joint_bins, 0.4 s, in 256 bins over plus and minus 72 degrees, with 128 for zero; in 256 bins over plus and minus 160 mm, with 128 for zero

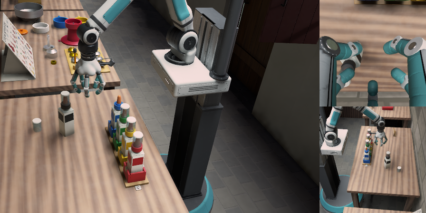R joints -12 17 116 1 47 -25, 513 100 285, -1 0 -100, 80 59 0, 63, tips 0 -39 146, 38 -13 146, 23 32 146, -23 32 146, -38 -13 146. Torso joints 771. Base. Camera 737 1358 1093, -34 -75 -56, -94 34 11

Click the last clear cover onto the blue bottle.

142 152 97 129 136 111 102 128 128 128 128 128 128 128 128 128 128 128 128 128 128 128 128 128 128 128
